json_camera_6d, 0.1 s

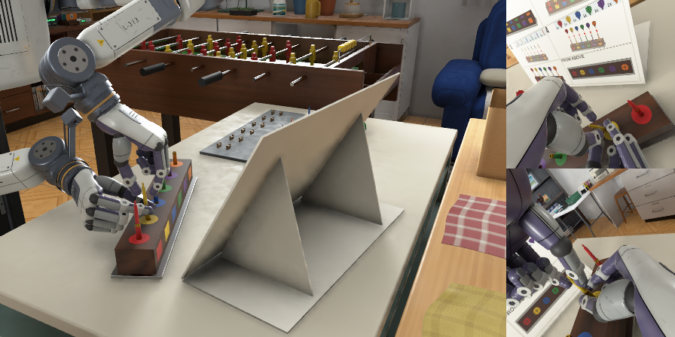R -178 66 798, 96 26 7, -4 40 -92, 0, tips 15 37 124, 17 54 126, 6 44 68, -10 42 60, -22 40 54. L -176 32 785, 0 92 38, -100 0 1, 4, tips 15 -33 124, 15 -61 125, 6 -44 74, -10 -40 66, -21 -39 59. Base. Camera 448, 0 -92 -40
{"right": {"position": [-0.178, 0.066, 0.798], "rotation": [0.270, -0.879, -0.392, -0.044, 0.396, -0.917], "gripper": 0.000, "thumb": [0.015, 0.037, 0.124], "index": [0.017, 0.054, 0.126], "middle": [0.006, 0.044, 0.068], "ring": [-0.010, 0.042, 0.060], "little": [-0.022, 0.040, 0.054]}, "left": {"position": [-0.176, 0.032, 0.785], "rotation": [-0.006, 0.381, -0.925, -1.000, -0.003, 0.005], "gripper": 0.004, "thumb": [0.015, -0.033, 0.124], "index": [0.015, -0.061, 0.125], "middle": [0.006, -0.044, 0.074], "ring": [-0.010, -0.040, 0.066], "little": [-0.021, -0.039, 0.059]}, "base": [0.000, 0.000, 0.000]}

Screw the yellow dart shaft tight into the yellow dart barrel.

{"right": {"position": [-0.179, 0.066, 0.798], "rotation": [0.269, -0.880, -0.392, -0.043, 0.396, -0.917], "gripper": 0.000, "thumb": [0.015, 0.042, 0.123], "index": [0.017, 0.050, 0.125], "middle": [0.006, 0.044, 0.068], "ring": [-0.010, 0.041, 0.059], "little": [-0.021, 0.040, 0.054]}, "left": {"position": [-0.178, 0.033, 0.785], "rotation": [0.418, 0.360, -0.834, -0.909, 0.168, -0.382], "gripper": 0.004, "thumb": [0.015, -0.033, 0.124], "index": [0.015, -0.061, 0.125], "middle": [0.006, -0.044, 0.074], "ring": [-0.010, -0.040, 0.066], "little": [-0.021, -0.039, 0.059]}, "base": [0.000, 0.000, 0.000]}
